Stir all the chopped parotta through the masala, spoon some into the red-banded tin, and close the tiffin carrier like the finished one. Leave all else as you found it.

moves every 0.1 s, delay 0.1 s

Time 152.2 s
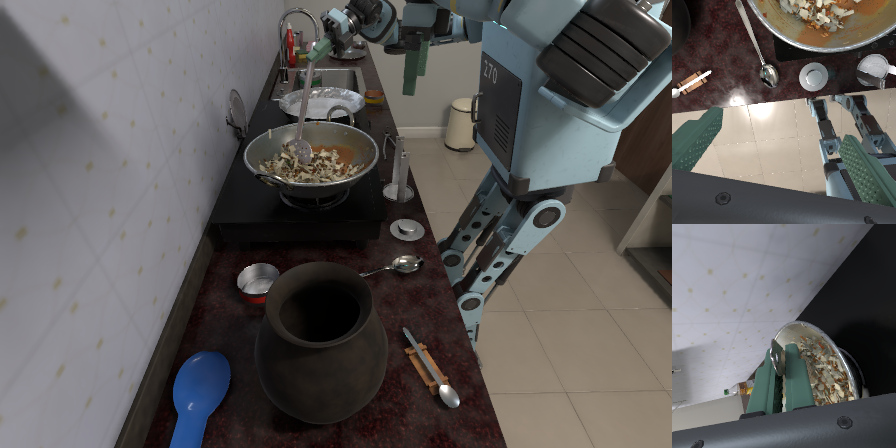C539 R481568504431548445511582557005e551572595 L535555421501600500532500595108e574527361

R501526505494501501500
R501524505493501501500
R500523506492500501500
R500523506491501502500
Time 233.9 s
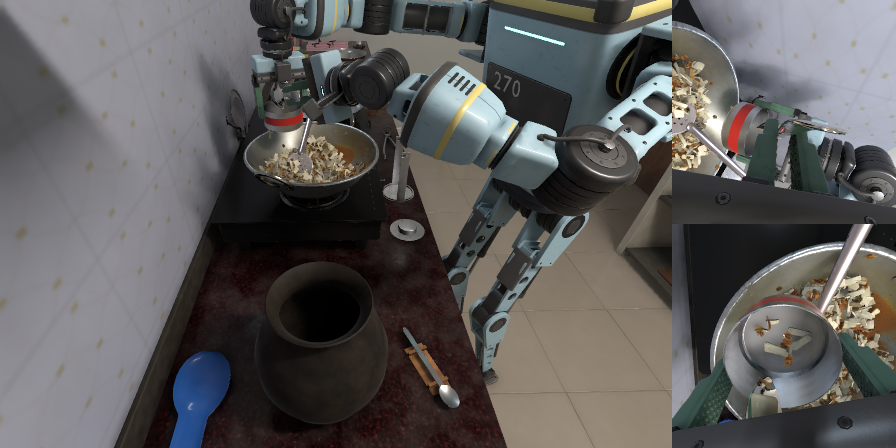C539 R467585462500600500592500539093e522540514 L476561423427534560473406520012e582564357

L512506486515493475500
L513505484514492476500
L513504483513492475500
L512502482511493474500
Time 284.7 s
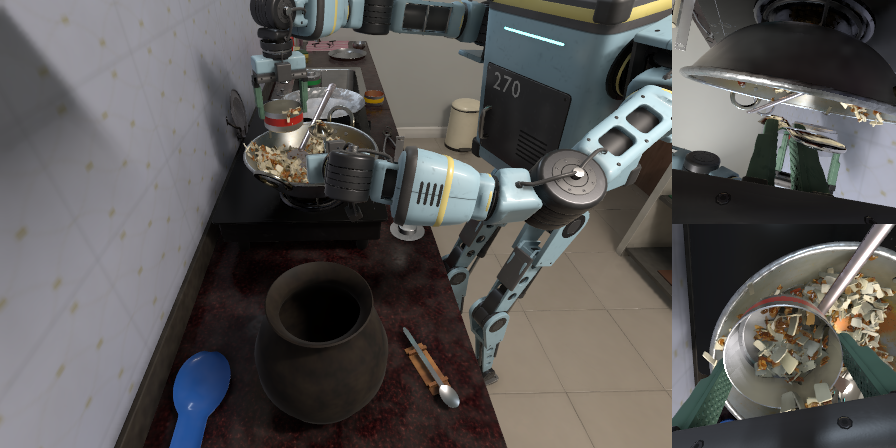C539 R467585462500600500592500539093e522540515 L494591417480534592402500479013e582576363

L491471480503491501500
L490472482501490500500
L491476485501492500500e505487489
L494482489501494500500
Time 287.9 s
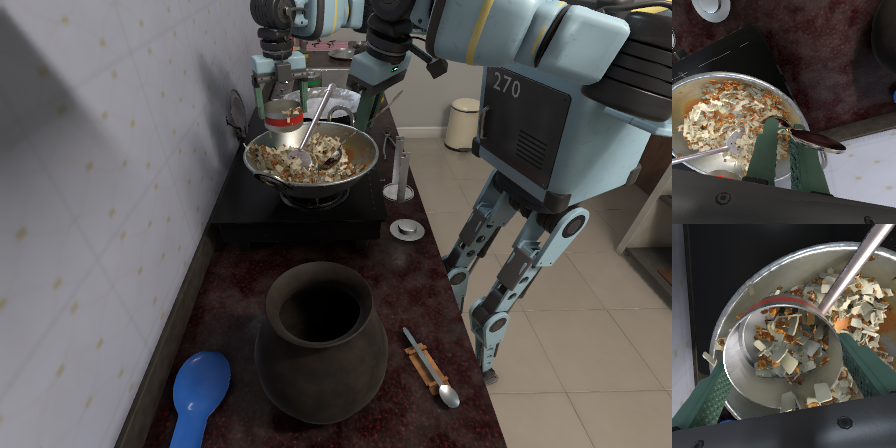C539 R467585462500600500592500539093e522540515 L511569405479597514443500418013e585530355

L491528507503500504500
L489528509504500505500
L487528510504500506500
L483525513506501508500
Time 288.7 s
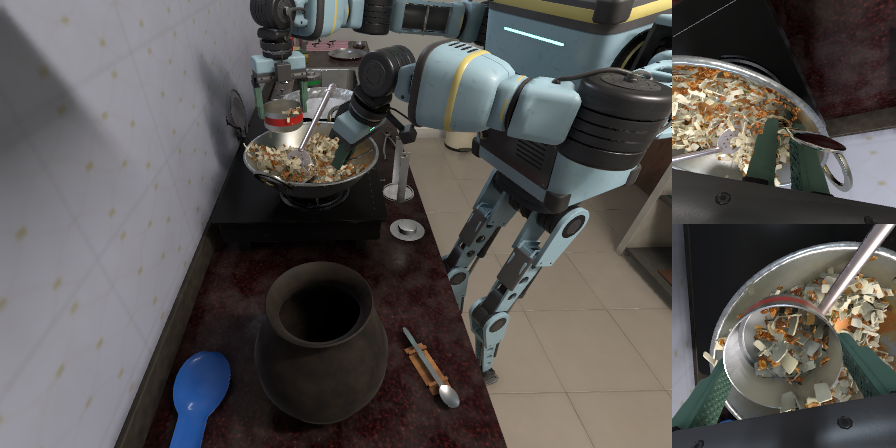C539 R467585462500600500592500539093e522540515 L498593413462589527443501418013e582546355

L483516513511500515500
L484512510511500515500
L487508510511500515500
L492502506511500515500
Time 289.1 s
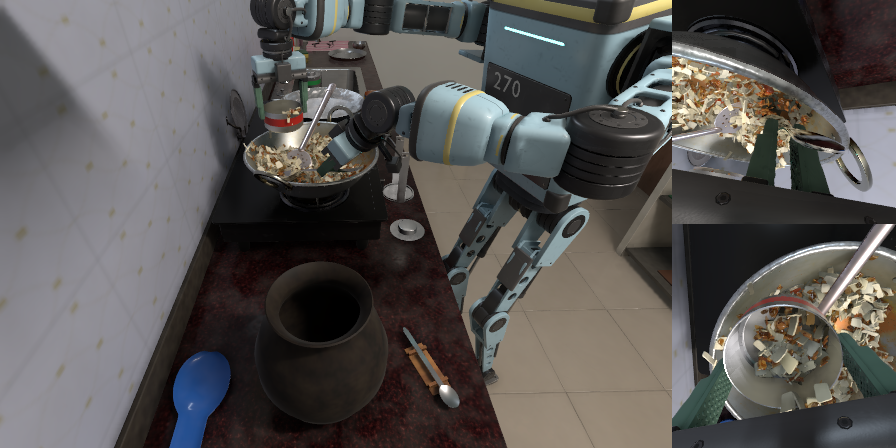C539 R467585461500600500592500539093e522540515 L490600419444573539443500418013e584556354

L498494500511501515500
L502489492512504514500
L503487485511507512500
L502484481509507510500
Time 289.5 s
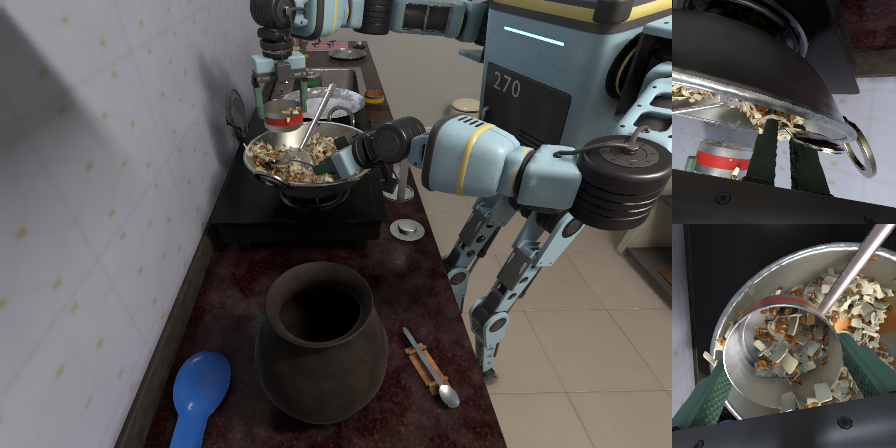C539 R467585462500600500592500539093e522540515 L489598419431551551441500420013e590564349

L501484480507507509500e517522493
L501482482506510508500e513530499
L501480484506513506500e505525505
L499477487504515504500
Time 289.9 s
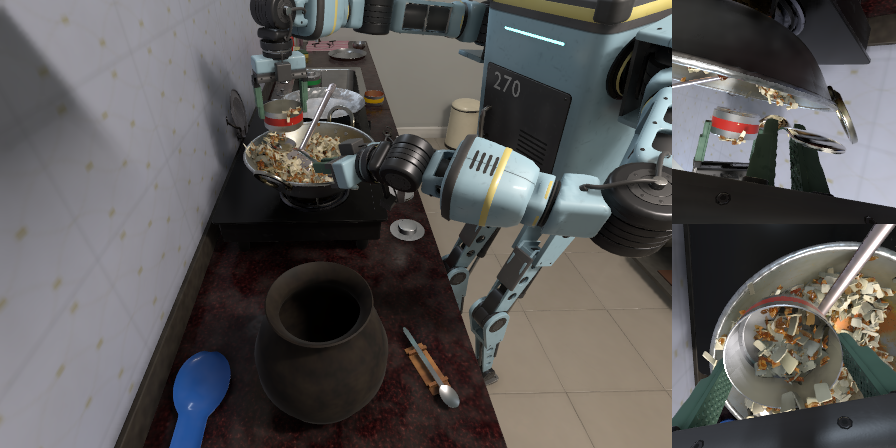C539 R467585462500600500592500539093e522540515 L490591411433535565431501428013e597573345

L498474491502516503500
L498476495501517501500
L498477495501516501500
L499481496501513501500
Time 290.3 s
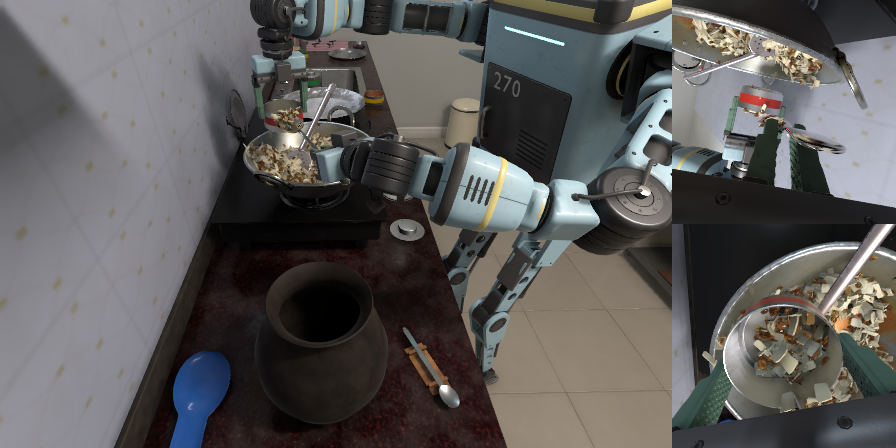C539 R467585461500600500592500539093e522540514 L489581406450530581415501447013e592575350

L500487497500509500500
L500492498500505500500
hold
hold
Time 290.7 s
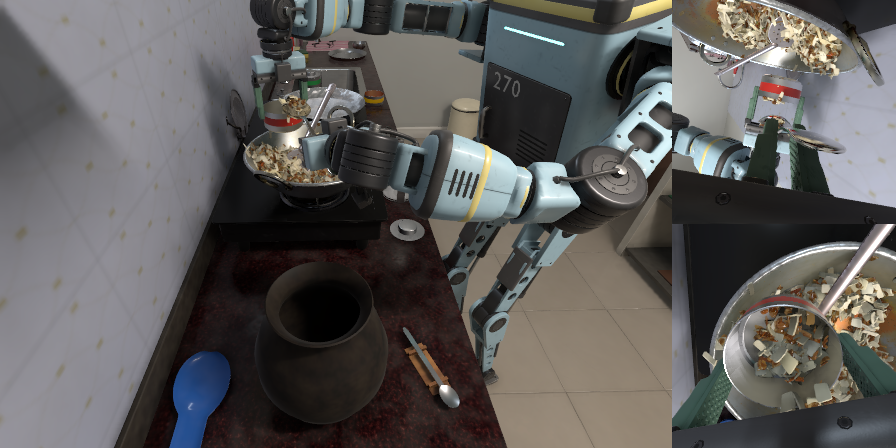C539 R467585462500600500592500539093e522540514 L489574404463529588408500461013e586570355

hold
hold
hold
hold
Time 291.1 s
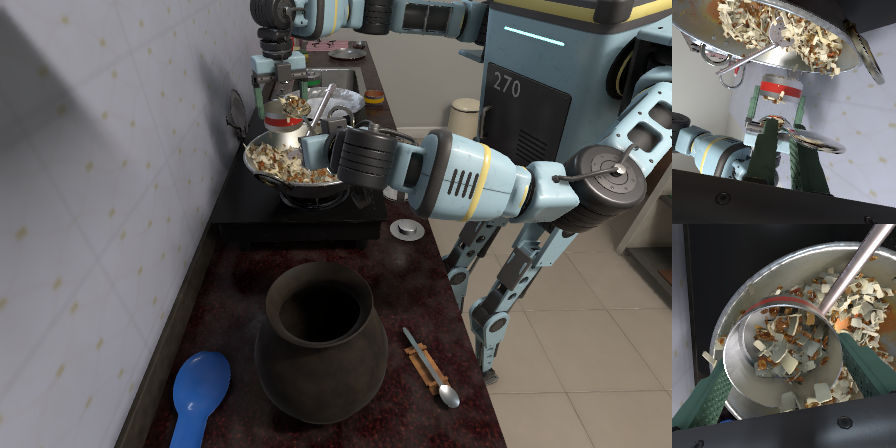C539 R467585461500600500592500539093e522540514 L489574404463529588408500461013e586570355

hold
hold
hold
hold
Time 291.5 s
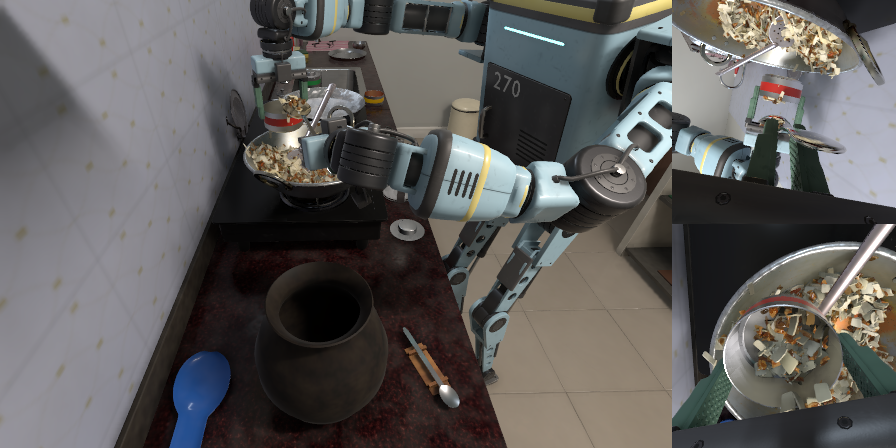C539 R467585461500600500592500539093e522540515 L489574404463529588408500461013e586570355

hold
hold
hold
hold
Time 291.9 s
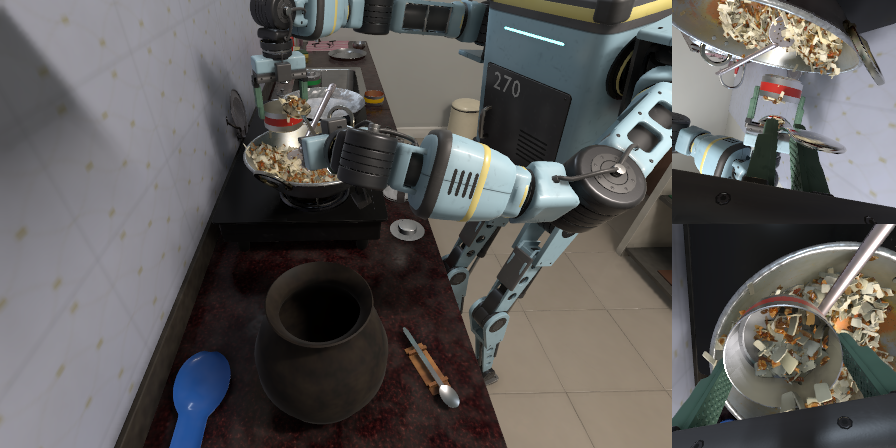C539 R467585462500600500592500539093e522540515 L489574404463529588408500461013e586570355

hold
hold
hold
hold
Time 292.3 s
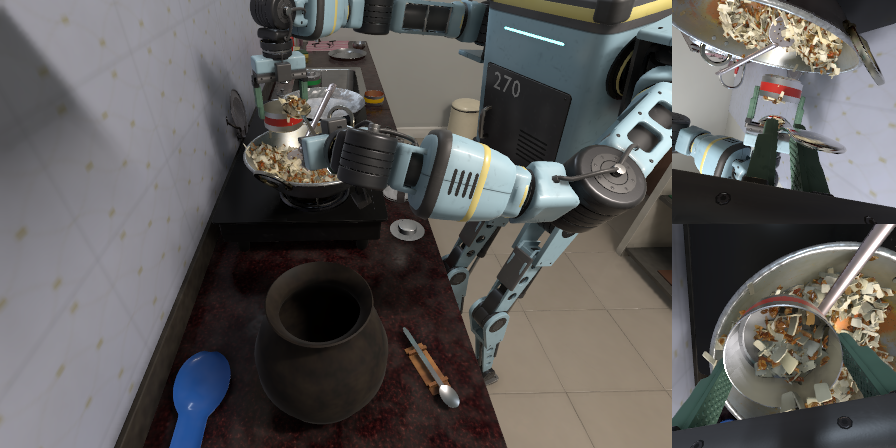C539 R467585462500600500592500539093e522540515 L489574404463529588408500461013e586570355

hold
hold
hold
hold
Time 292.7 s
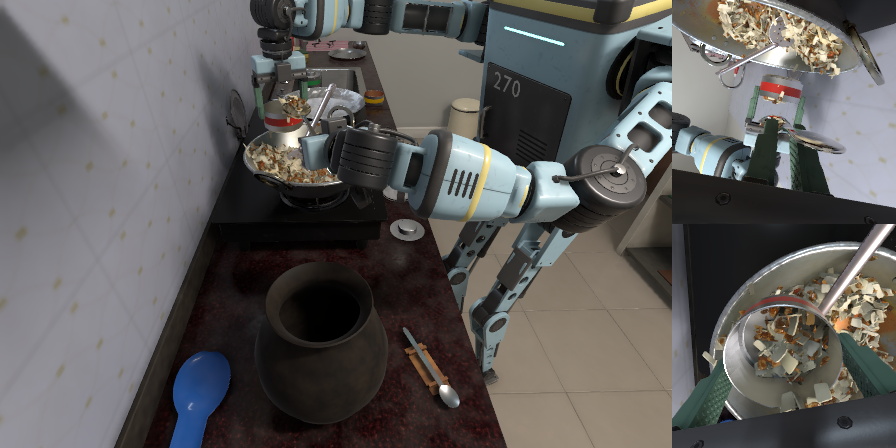C539 R467585462500600500592500539093e522540515 L489574404463529588408500461013e586570355

hold
hold
hold
hold
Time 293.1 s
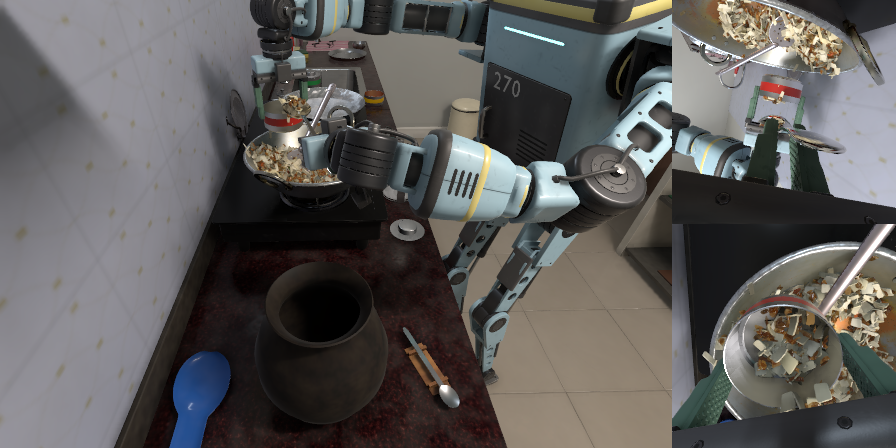C539 R467585462500600500592500539093e522540515 L489574404463529588408500461013e586570355

hold
hold
hold
hold
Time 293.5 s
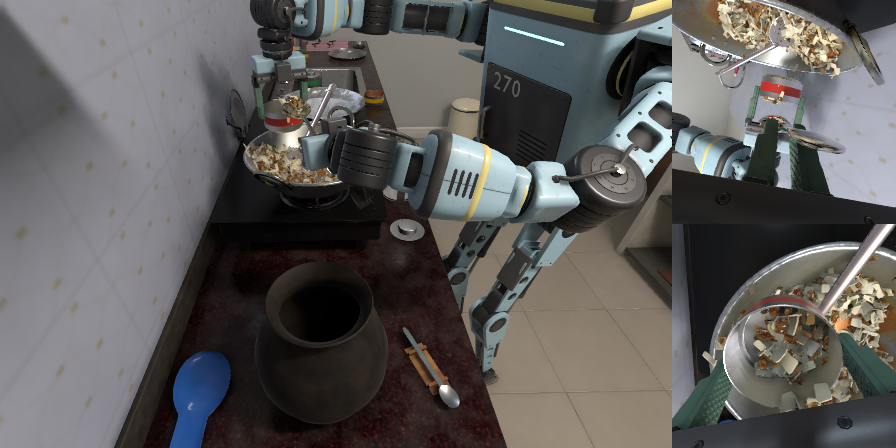C539 R467585461500600500592500539093e522540515 L489574404463529588408500461013e586570355

hold
hold
hold
hold
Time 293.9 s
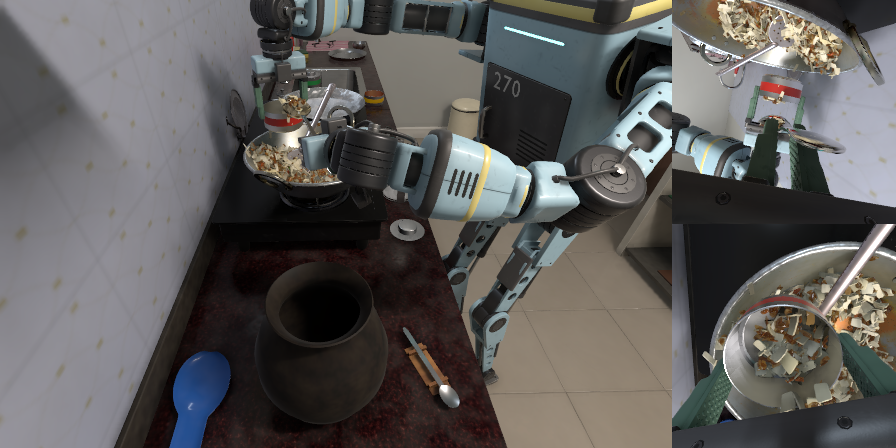C539 R467585461500600500592500539093e522540515 L489574404463529588408500461013e586570355

hold
hold
hold
hold
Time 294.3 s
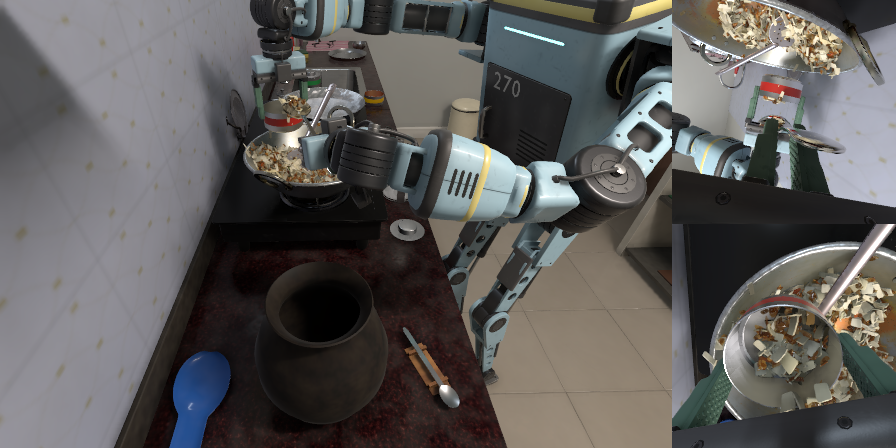C539 R467585461500600500592500539093e522540515 L489574404463529588408500461013e586570355

hold
hold
hold
hold
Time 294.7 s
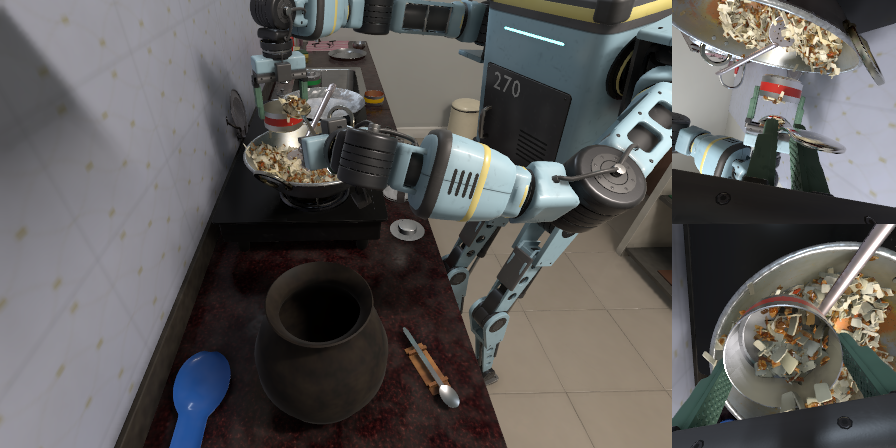C539 R467585461500600500592500539093e522540515 L489574404463529588408500461013e586570355

hold
hold
hold
L499499501
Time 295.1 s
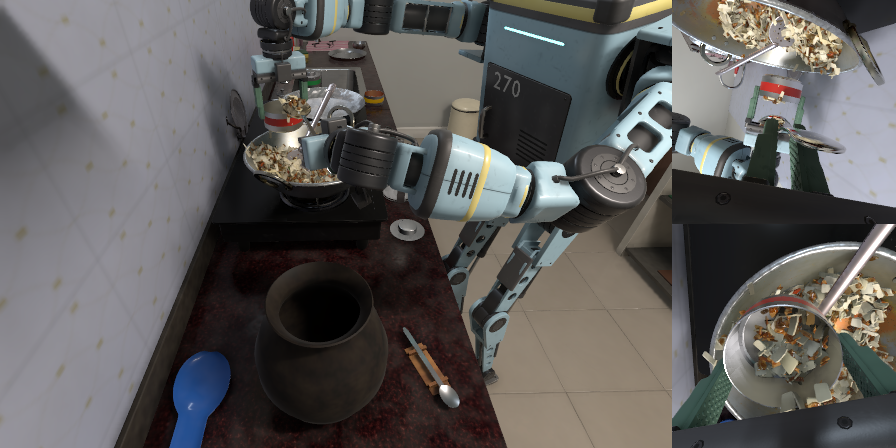C539 R467585462500600500592500539093e522540515 L489574404463529588408500461013e586570355

L495498508500500500500
L490498516499500500500
L486497523498500499500
L483496526497500499500
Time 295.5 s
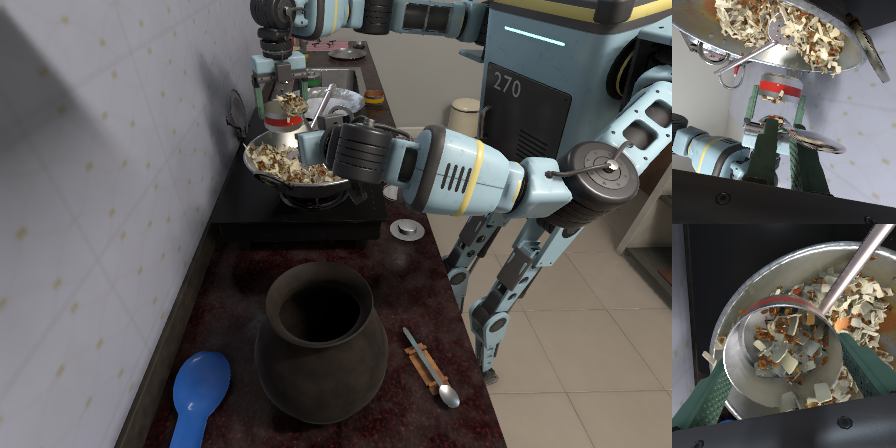C539 R467585461500600500592500539093e522540514 L487574408463530588408500461013e583569357

L484494525495500502500
L486495521494500506500
L490494514491501511500
L493493509489501515500
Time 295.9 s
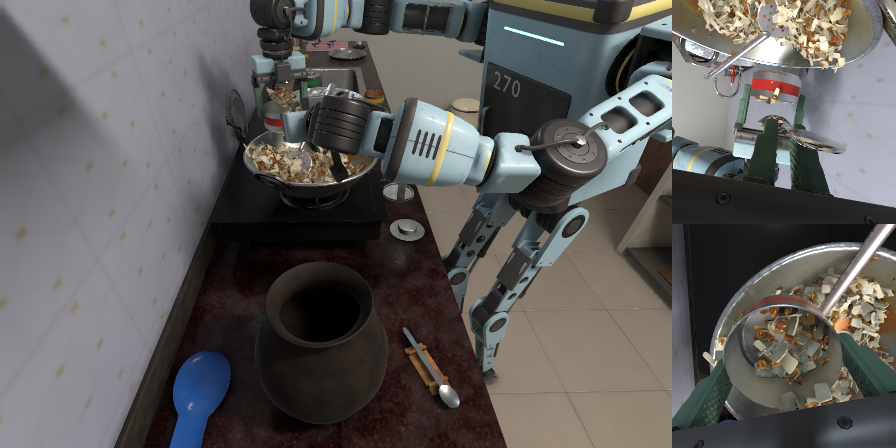C539 R467585462500600500592500539093e522540515 L480572419462535586408494461013e576565365

L494492506488502517500
L494493505487502517500
L494492506487502517500
L494492506487502517500
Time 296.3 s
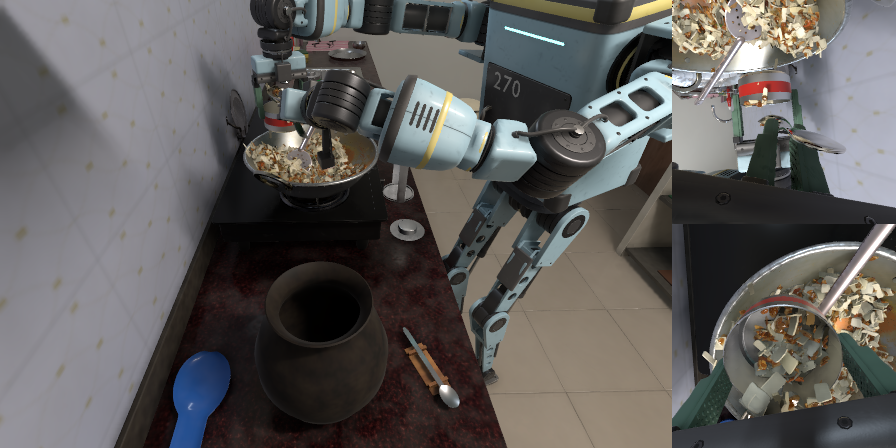C539 R467585461500600500592500539093e522540514 L477569422455541579412466468013e576562366

L495493505487503517500
L496492504488504517500
L496493503488505517500
L497494503488505517500
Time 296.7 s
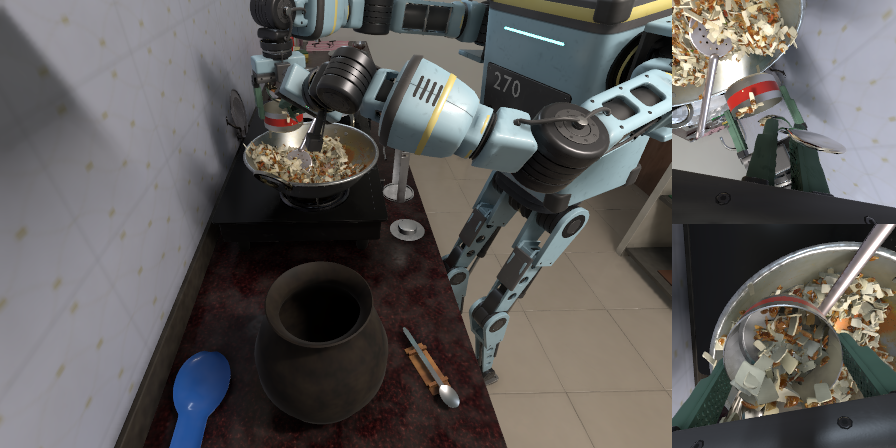C539 R467585462500600500592500539093e522540514 L474566424447544572423439481013e575559365

L497493503487505517500
L497493502487505517500
L498493502488506516500
L498494502488506516500
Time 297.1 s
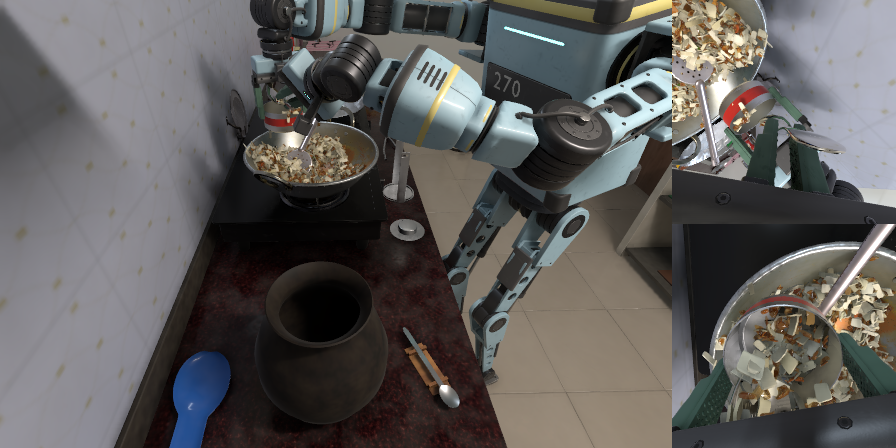C539 R467585462500600500592500539093e522540514 L473563425441544568441419502013e576558365

L498494502489506518500
L498496501491507518500
L499497500491508518500
L500498501491508519500
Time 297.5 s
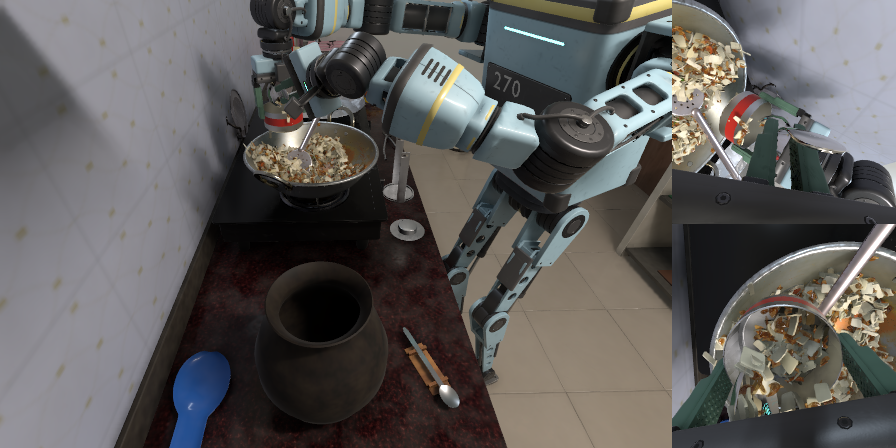C539 R467585462500600500592500539093e522540515 L472561426437540566465409522013e576559364

L500497501492507519500
L500498501492507518500
L500498501493507517500
L500499501494507514500
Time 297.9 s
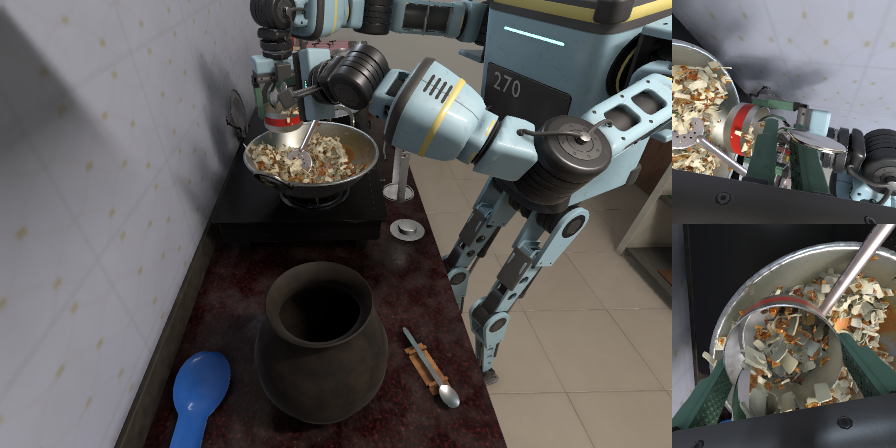C539 R467585462500600500592500539093e522540515 L472560426434531568495407537013e577564364

L500498500495505511500
L500499501497503507500
L500499501498501504500
hold
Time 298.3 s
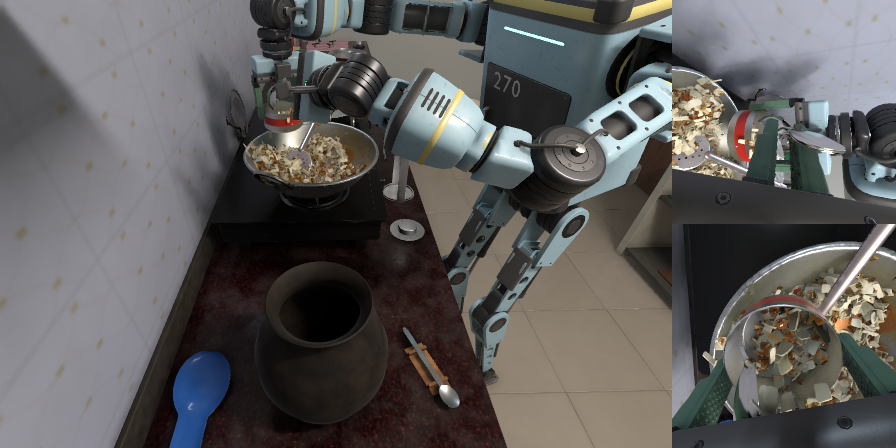C539 R467585461500600500592500539093e522540515 L472559426435526571513411544013e577568365

L500500500500500500500
hold
hold
hold
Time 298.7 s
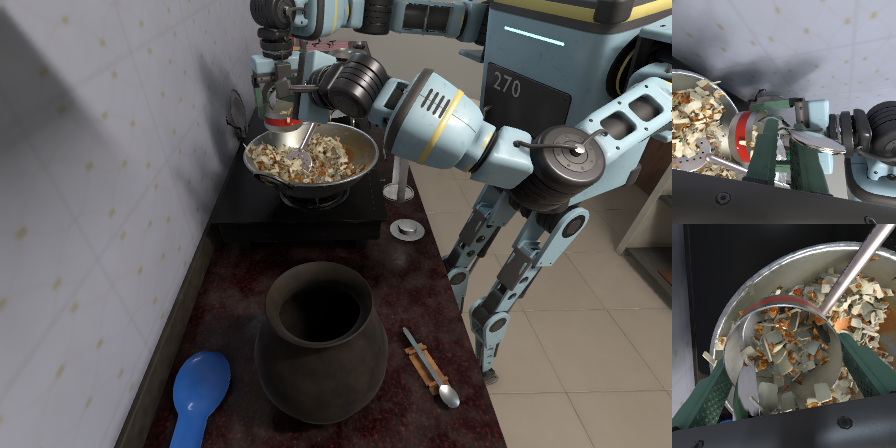C539 R467585462500600500592500539093e522540515 L471559427435526571514412545012e577568365

hold
hold
hold
hold
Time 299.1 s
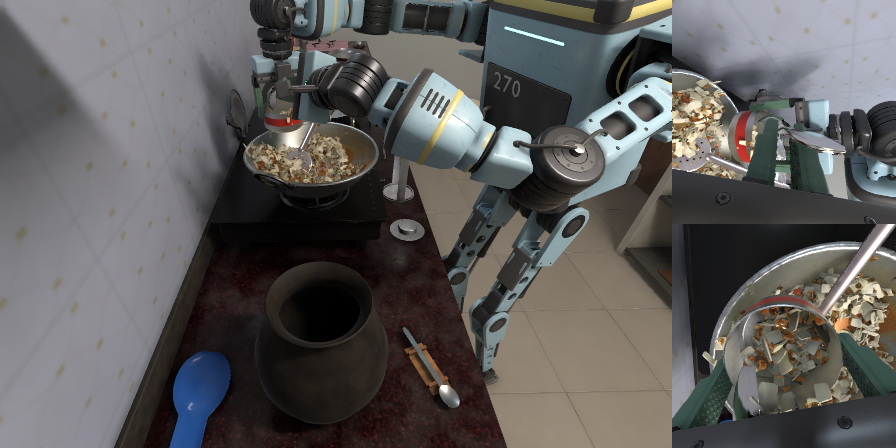C539 R467585462500600500592500539093e522540515 L471559427435526571514412545012e577568365

hold
hold
hold
hold
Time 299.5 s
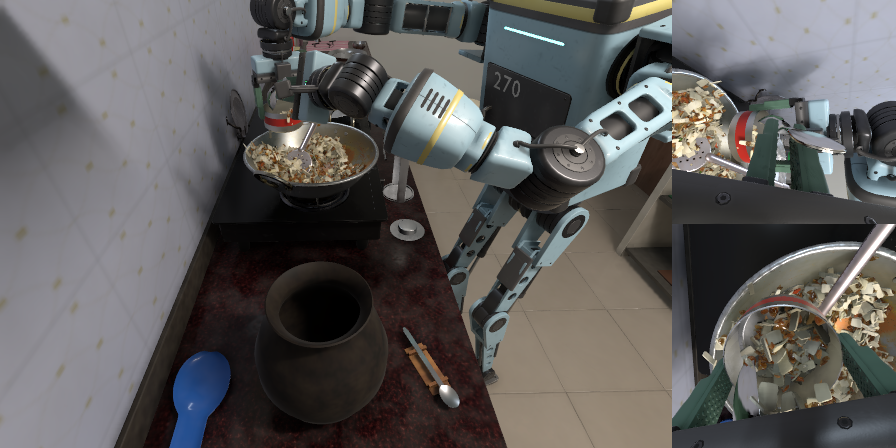C539 R467585461500600500592500539093e522540515 L471559427435526571514412545012e577568365

hold
hold
hold
hold
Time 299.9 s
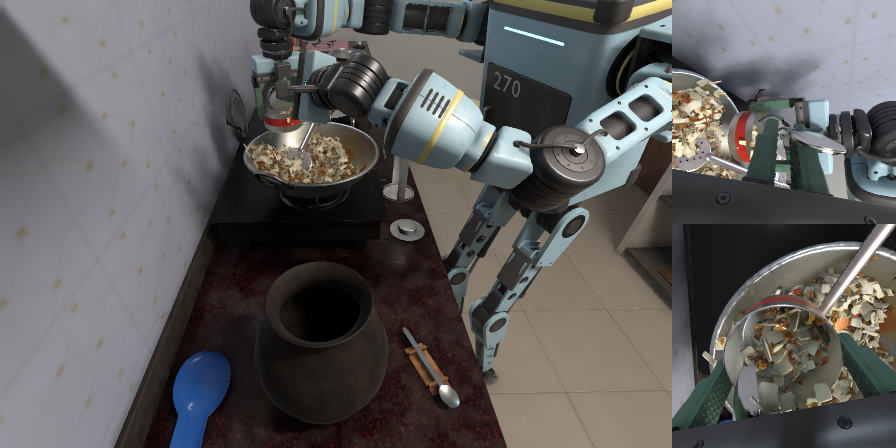C539 R467585461500600500592500539093e522540515 L471559427435526571514412545012e577568365

hold
hold
hold
hold
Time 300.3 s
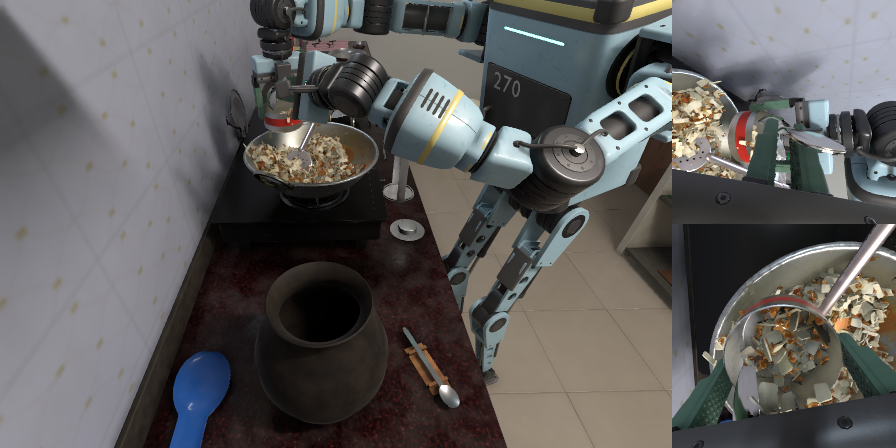C539 R467585461500600500592500539093e522540515 L471559427435526571514412545012e577568365

hold
hold
hold
hold
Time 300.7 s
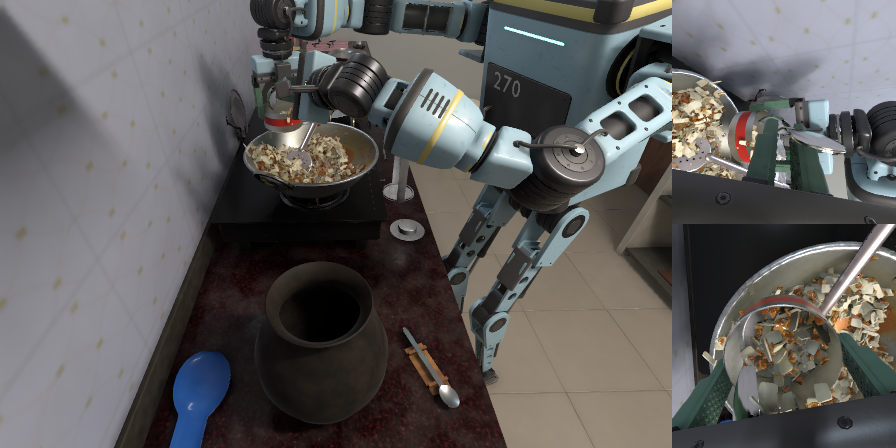C539 R467585462500600500592500539093e522540515 L471559427435526571514412545012e577568365

hold
hold
hold
hold
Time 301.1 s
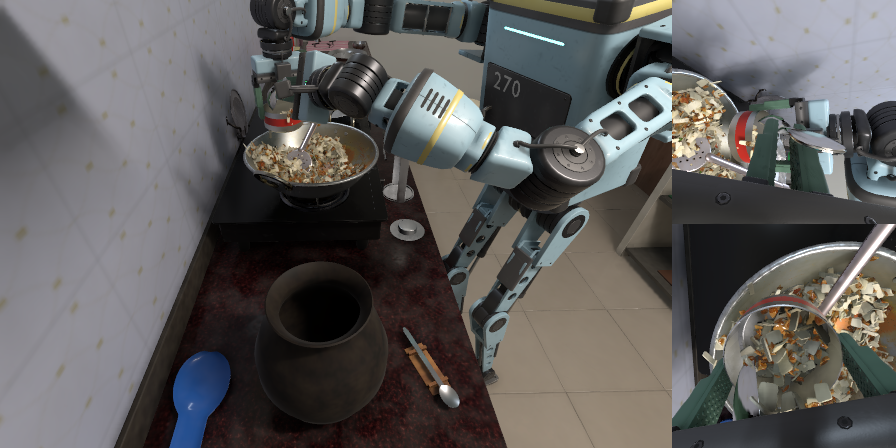C539 R467585462500600500592500539093e522540515 L471559427435526571514412545012e577568365

hold
L501500499502499498500
L502500499504498495500
L503501498506496491500
